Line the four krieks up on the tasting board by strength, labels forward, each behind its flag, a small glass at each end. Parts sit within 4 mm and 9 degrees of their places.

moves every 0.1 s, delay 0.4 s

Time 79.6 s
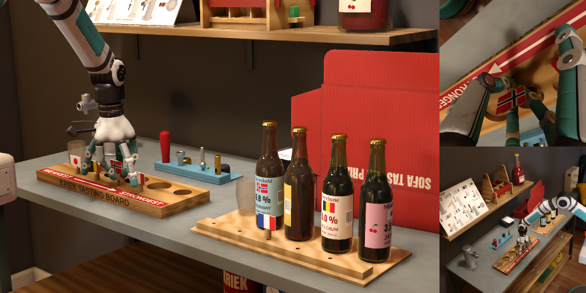C514 R432613638503600503562496578009t500487646i590470645m507509646r492510646l411471645e404485562

R501499498500499500500
hold
R500498499
R500499499
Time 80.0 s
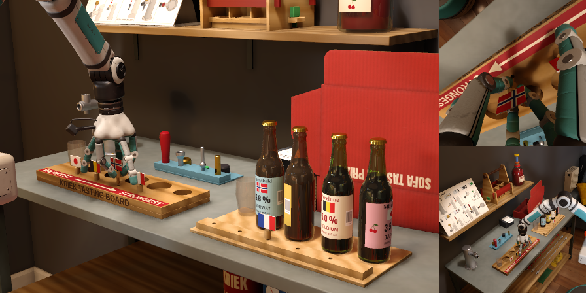C514 R432612638503600503562495578009t500488646i590470645m507509646r493511646l411471645e404484561

R500501499
R500504499
R500505499
R500505499
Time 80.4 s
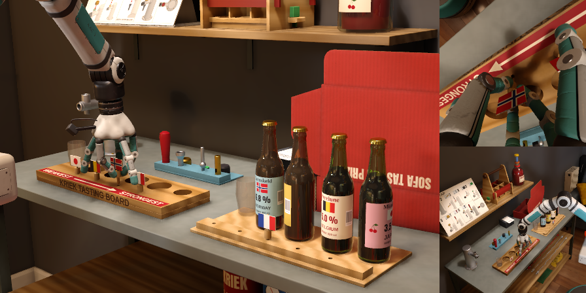C514 R432612638503600503561496579009t500488646i590470645m507509646r493511646l411471645e404484561

hold
hold
hold
R500503498
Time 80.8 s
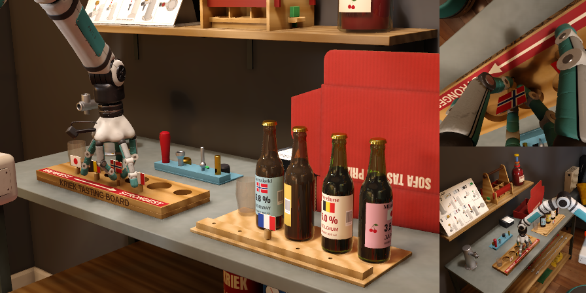C514 R432614638503600503561496579009t500488646i590470645m507509646r493511646l411471645e404485562

R500506499t500508496m496494497r504494497
R500507499t500503499m499498499r501498499
R500505499t500499500m500501500r500500499
R500503498r500501500
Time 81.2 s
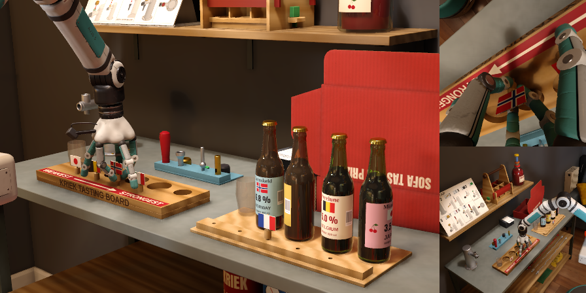C514 R432615638503600503561496579009t500488646i590470645m507509646r493511646l411471645e404486562

Rt500499499m501501499
Rr499501500
Rt500497500m502502500r498502500
Rt500496500m502503500r497503499
